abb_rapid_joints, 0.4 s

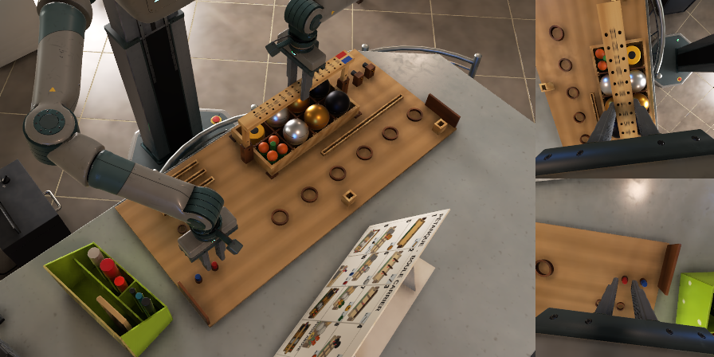R joints 84 41 -96 72 -92 79 -148, 714 -356 963, 0 0 -100, -1 -100 0, 30. L joints 83 30 -81 116 86 -97 -5, 518 94 1068, 0 0 -100, -100 1 1, 40. Torso joints 820. Base. Camera 1197 -598 2181, -40 34 -85, 65 76 0
T_ROB_R: MoveAbsJ [83.5,41.3,-96.2,72.2,-91.6,78.5,-148.1], vmax, fine, tool0;
T_ROB_R: g_MoveTo 30.1;
T_ROB_L: MoveAbsJ [82.6,29.9,-81.5,116.2,86.3,-97.2,-5.0], vmax, fine, tool0;
T_ROB_L: g_MoveTo 39.8;
Set_torso [819.5];
Set_base [0.0,0.0,0.0];

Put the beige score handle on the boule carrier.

T_ROB_L: MoveAbsJ [81.7,30.0,-82.0,116.2,85.2,-96.6,-5.1], vmax, fine, tool0;
T_ROB_L: g_MoveTo 29.2;
